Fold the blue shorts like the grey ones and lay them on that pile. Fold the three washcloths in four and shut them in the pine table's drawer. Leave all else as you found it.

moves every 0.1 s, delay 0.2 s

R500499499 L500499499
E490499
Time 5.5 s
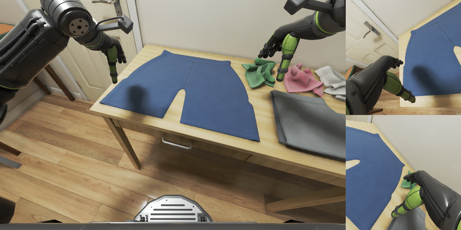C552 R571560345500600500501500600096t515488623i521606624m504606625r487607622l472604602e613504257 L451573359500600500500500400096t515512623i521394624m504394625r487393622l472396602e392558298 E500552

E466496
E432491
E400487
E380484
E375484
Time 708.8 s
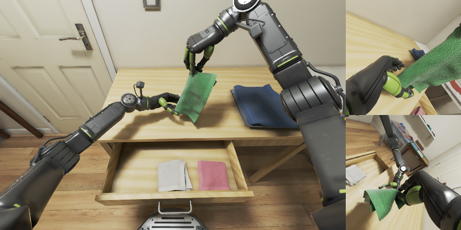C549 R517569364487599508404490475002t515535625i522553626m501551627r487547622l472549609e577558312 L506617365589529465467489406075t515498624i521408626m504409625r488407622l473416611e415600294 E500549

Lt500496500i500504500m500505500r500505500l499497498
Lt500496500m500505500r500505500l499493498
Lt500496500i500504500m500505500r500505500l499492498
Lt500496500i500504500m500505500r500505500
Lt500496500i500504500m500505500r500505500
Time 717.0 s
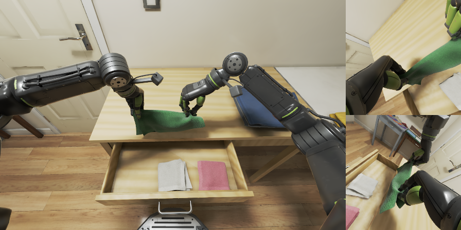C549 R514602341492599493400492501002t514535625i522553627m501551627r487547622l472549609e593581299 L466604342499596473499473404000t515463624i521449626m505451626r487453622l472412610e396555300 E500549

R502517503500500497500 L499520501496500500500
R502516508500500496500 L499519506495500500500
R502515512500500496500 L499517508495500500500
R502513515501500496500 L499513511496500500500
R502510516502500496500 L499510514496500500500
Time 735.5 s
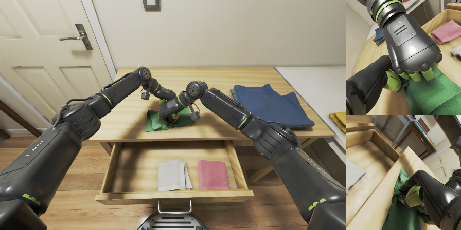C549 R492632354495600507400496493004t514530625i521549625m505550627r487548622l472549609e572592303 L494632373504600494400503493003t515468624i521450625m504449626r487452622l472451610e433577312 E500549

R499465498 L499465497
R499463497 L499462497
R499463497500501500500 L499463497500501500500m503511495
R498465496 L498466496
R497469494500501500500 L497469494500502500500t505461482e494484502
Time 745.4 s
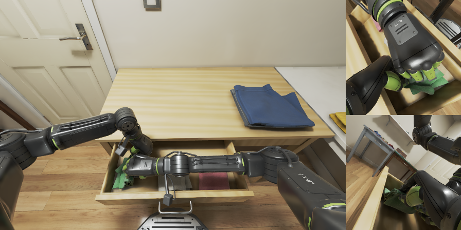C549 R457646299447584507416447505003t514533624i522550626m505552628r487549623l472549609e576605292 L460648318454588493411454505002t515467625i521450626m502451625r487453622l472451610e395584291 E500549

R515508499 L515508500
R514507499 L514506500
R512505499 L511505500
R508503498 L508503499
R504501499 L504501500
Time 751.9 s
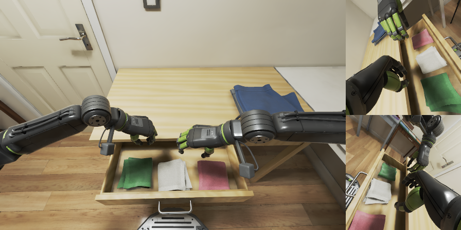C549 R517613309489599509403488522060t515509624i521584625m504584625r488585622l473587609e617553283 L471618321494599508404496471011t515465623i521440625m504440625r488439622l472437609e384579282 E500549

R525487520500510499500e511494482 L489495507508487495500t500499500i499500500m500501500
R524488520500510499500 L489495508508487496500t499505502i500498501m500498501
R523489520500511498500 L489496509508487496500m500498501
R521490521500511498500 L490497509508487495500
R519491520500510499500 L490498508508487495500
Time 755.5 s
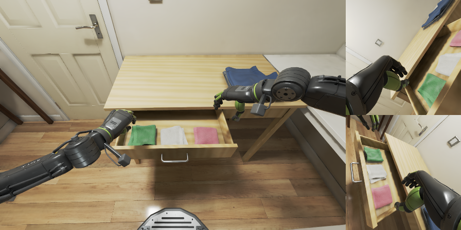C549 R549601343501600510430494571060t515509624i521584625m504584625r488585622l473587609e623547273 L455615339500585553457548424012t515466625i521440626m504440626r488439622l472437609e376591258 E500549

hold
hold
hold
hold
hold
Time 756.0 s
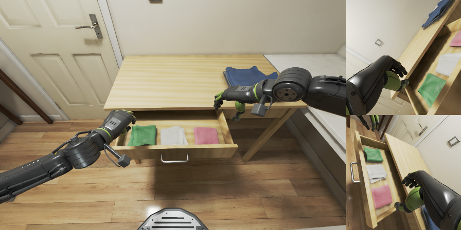C549 R549601343501599510430493571060t515509624i521584625m504584625r488585622l473587609e623547273 L455615338500585553457548424012t515466625i521440626m504440626r488439622l472437609e376590259 E500549

L503501491503498499500t500494500i500506500m500505500r500505500l500505500
L506504482505497497500
L508508475508495495500t500494500i500506500m500506500r500506500l501506500
L510512472510493495500t500494500i500506500m500506500r500506500l501506500
L511515472511493494500t501495498i500504499m500502499l500505500
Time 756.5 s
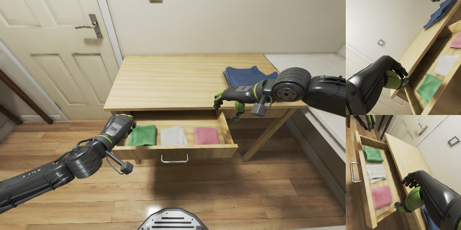C549 R549601343501600510430493571060t515509624i521584625m504584625r488585622l473587609e623547272 L457616334501582557461553425002t515462625i521445626m504444626r487444622l472441609e377593255 E500549

L511517474511493494500t502483493i499510496m500505497
L510520477511493494500t504472487i498516493m500507496e519524468
L510522479511493493500t503480492i499513495m500505498e520521470
L510525481511493493500t502491496i502508497m500502499e522520472
L509528484511494493500t502500500i504504499m500500501
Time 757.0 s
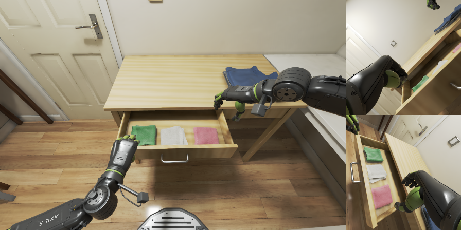C549 R549601343501600510430493571060t515509624i521584625m504584625r488585622l473587609e623547273 L463626321501569573478571433000t513454623i517446626m504449624r487449622l472447609e385608238 E500549

L509529489511495493500
L510530494510495494500t501499499
L510531498509496495500
L510531500509498496500m501501499
L509530501508499497500
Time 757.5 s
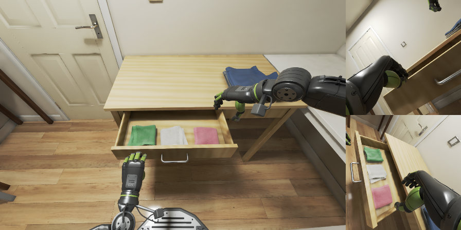C549 R549601343501600510430493571060t515509624i521584625m504584625r488585622l473587609e623547273 L468641315501553585494584447000t514457623i522447626m503449625r487449622l472447609e398618227 E500549

L508529503507499497500
L506525509505499497500
L504520513502499498500
L502514514501499499500
L502510512
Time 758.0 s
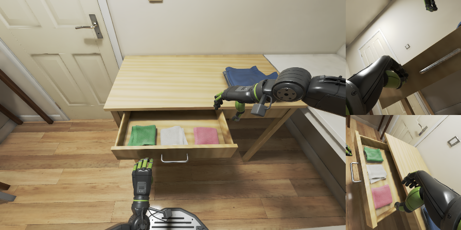C549 R549601343501600510430493571060t515509624i521584625m504584625r488585622l473587609e623547273 L472656318502542591500591458000t515457623i522448626m504449625r487449622l472447609e410625231 E500549

L501505506501500500500
hold
hold
hold
hold
L498500500
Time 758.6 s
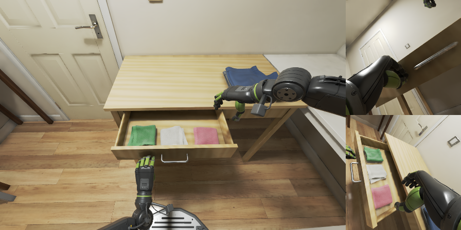C549 R549601343501600510430493571060t515509624i521584625m504584625r488585622l473587609e623547273 L473660322501540592501592460000t515457623i522448626m504449625r487449622l472447609e414627235 E500549

hold
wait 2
L499499503
L499499505499499500500
L500500506
L500500506
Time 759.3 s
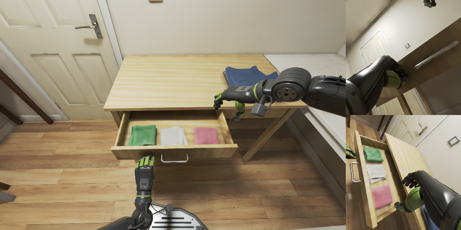C549 R549601343501600510430493571060t515509624i521584625m504584625r488585622l473587609e623547273 L473660322501540592501592460000t515457623i522448626m504449625r487449622l472447609e414627235 E500549

L499500507
L499500510
L499500514
L499501517
L499501520t501497499
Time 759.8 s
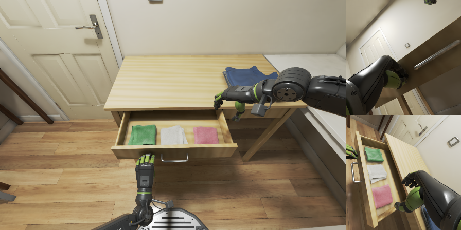C549 R549601343501599510430493571060t515509624i521584625m504584625r488585622l473587609e623547273 L473660325501541591501591459000t514458623i521450625m504449625r487449622l472447609e415628237 E500549

L499501522i500499500
L499500525
L499500527
L499501528t500497499i501499501
L499501529
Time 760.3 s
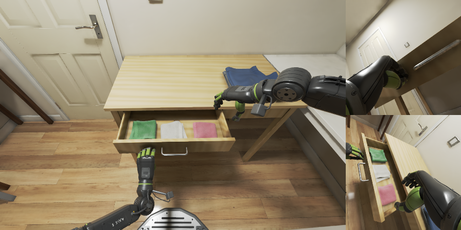C549 R549601343501599510430493571060t515509624i521584625m504584625r488585622l473587609e623547273 L473660334501541591501591459000t514459624i521450625m504450625r487449622l472447609e417628242 E500549

L499500529
L499500529i500498500
L499500529
L499500530
L499500530
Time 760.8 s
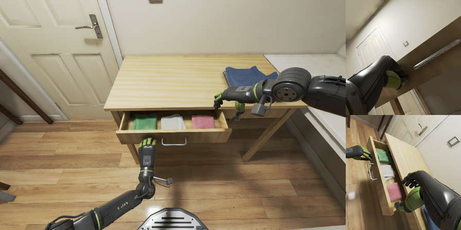C549 R549601343501599510430493571060t515509624i521584625m504584625r488585622l473587609e623547273 L473660348500541591501591459000t513459624i521451625m504450625r487449622l472447609e421628252 E500549

L499500529i501498501
L499500528t501497498
L499500528i501497501
L500500527t500498499
L500500525
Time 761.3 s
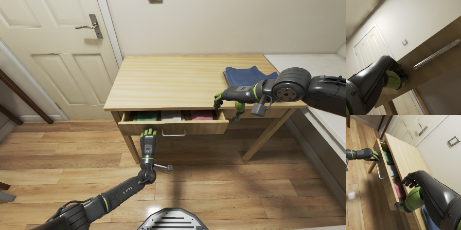C549 R549601343501600510430493571060t515509624i521584625m504584625r488585622l473587609e623547273 L472660361500541591501591459000t513459623i522451624m504450624r487449622l472447609e425627260 E500549

L500500524
L500500522
L500500520
L500500518
L500499516
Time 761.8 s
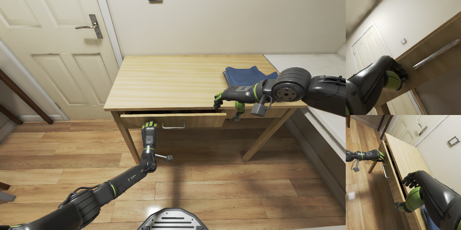C549 R549601343501600510430493571060t515509624i521584625m504584625r488585622l473587609e623547273 L472660373500541591501591459000t513460623i522451624m504450624r487449622l472447609e431625270 E500549

L500499515
L500499513
L500499511
L500499507
hold
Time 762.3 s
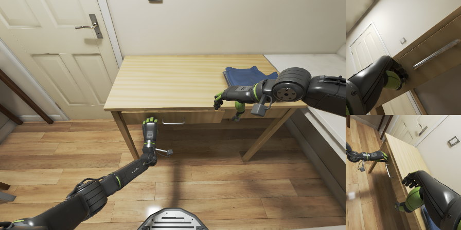C549 R549601343501600510430493571060t515509624i521584625m504584625r488585622l473587609e623547273 L472660380500541591501591459000t513460623i522451624m504450624r487449622l472447609e434623274 E500549

L500499503
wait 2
L500499505501501499500
L500499507
L501498508
L501498508
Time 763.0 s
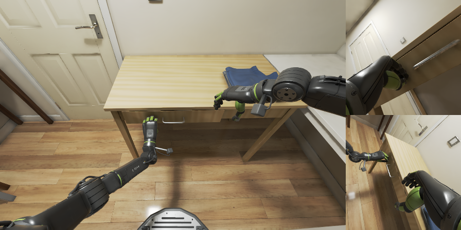C549 R549601343501600510430493571060t515509624i521584625m504584625r488585622l473587609e623547273 L472660382501541591502591459000t513460623i522451624m504450624r487449622l472447609e436622277 E500549

L501498509
L501498509m500499501
L501498508
L501498507
L501498507
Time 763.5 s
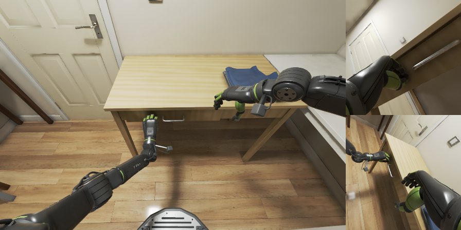C549 R549601343501600510430493571060t515509624i521584625m504584625r488585622l473587609e623547273 L472660384501541591502591459000t513460623i522451624m504450624r487449622l472447609e438621279 E500549

L501498507
L501498507
L501498506
L501498506
L501498506
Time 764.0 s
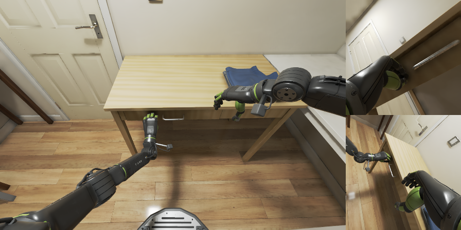C549 R549601343501600510430493571060t515509624i521584625m504584625r488585622l473587609e623547273 L472660387501541591502591459000t513460623i522451624m504451624r487449622l472447609e441619282 E500549

L501498506i501496502
L501498506
L499500500
L500500500
hold
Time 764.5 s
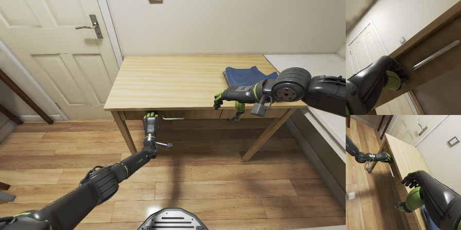C549 R549601343501599510430493571060t515509624i521584625m504584625r488585622l473587609e623547273 L472660389501540591502591460000t513461623i521453624m504452624r487449622l472447609e442618283 E500549

hold
hold
hold
L500498501
L500498496t500502500i502492503m500495501r500496501l499497501
L500498490t500516501i502479504m499482502r499484502l498485502
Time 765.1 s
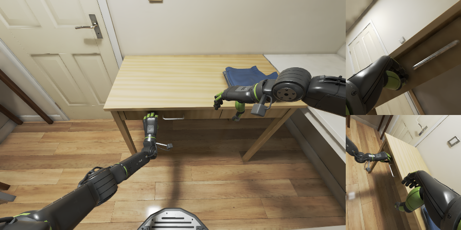C549 R549601343501600510430493571060t515509624i521584625m504584625r488585622l473587609e623547273 L472660387501541591502591459000t513460623i522452624m504450625r487449622l472447609e441619282 E500549

L499498482t500530501i502468502m500472501r500473501l499475501
L498497476500501501500t501529500i499471499m500472499r500473499l501474499
L497497474m500483499r501483498
L497496475499500500500i498493498r500492498l502490498
L498495475498500500500t500502500
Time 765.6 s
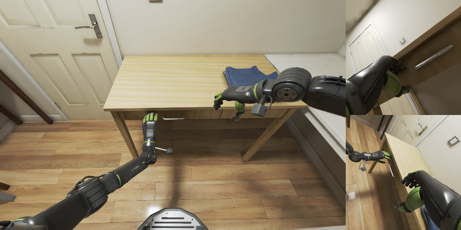C549 R549601343501600510430493571060t515509624i521584625m504584625r488585622l473587609e623547272 L472660379502541591501591459055t514488624i523418627m504420625r487420623l471420610e434622275 E500549

L497494475498500501500
L496493475498501501500t501499501i499501500r500499500
L496493476498501500500
L496492477498500500500
L496492477498500501500t500499500
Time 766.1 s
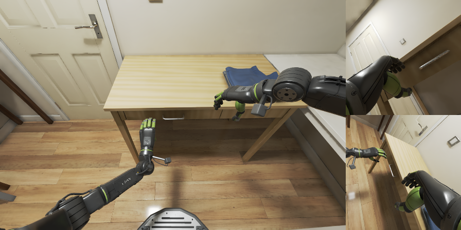C549 R549601343501600510430493571060t515509624i521584625m504584625r488585622l473587609e623547272 L471657366502545590499590455062t514492624i521415626m504416625r487415621l473413609e423626263 E500549

L496491477497501501500t500499500
L495491477497501500500
L495489478497500501500
L495488478497500501500
L494488478497501501500
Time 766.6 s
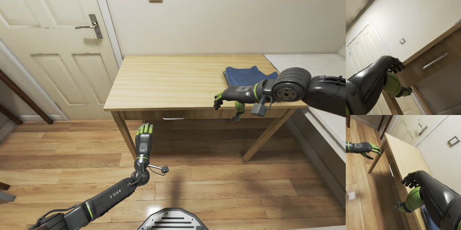C549 R549601343501600510430493571060t515509624i521584625m504584625r488585622l473587609e623547272 L469653354502549587498587451061t515491624i521415626m504416625r487415621l473413609e415626252 E500549

L494488479498501501500
L494487481498500501500
L494488484498500500500
L495491487498500500500
L497493491
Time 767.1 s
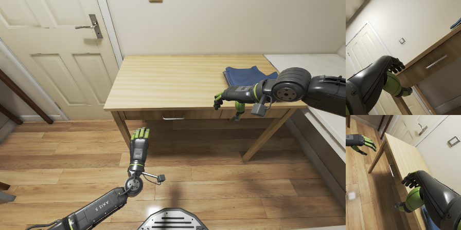C549 R549601343501600510430493571060t515509624i521584625m504584625r488585622l473587609e623547273 L466647343501554584496584446060t515491624i521415626m504416625r487415621l473413609e407624243 E500549

L498496495
L499498498500500500500
hold
hold
hold
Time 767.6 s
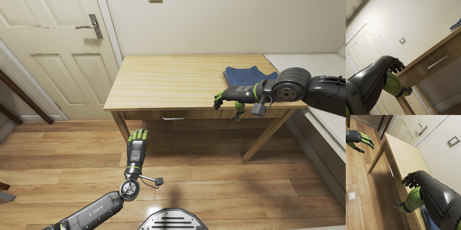C549 R549601343501600510430493571060t515509624i521584625m504584625r488585622l473587609e623547273 L465645339501556583496583445060t515491624i521415626m504416625r487415621l473413609e404622240 E500549

hold
hold
hold
hold
hold
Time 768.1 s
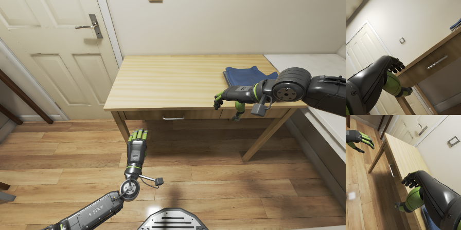C549 R549601343501600510430493571060t515509624i521584625m504584625r488585622l473587609e623547273 L465645339501555583496583445060t515491624i521415626m504416625r487415621l473413609e404622240 E500549

done
